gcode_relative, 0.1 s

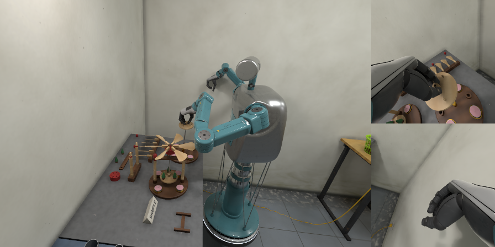R 270 -520 325, 0 0 -100, 90 -43 0, 6, tips 13 17 124, 20 36 109, 5 38 107. L 430 46 255, -2 -24 -97, -100 5 0, 7, tips 15 -34 124, 22 -56 125, 5 -56 125. Base. Camera 382 1142 784, 4 -90 -44, -99 -8 7

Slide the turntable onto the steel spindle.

T1 G91 G1 X0.0 Y0.0 Z0.0 A0.0 B0.0 C0.0 S5.8
T2 G91 G1 X0.0 Y0.0 Z0.0 A0.0 B0.0 C0.0 S0.0
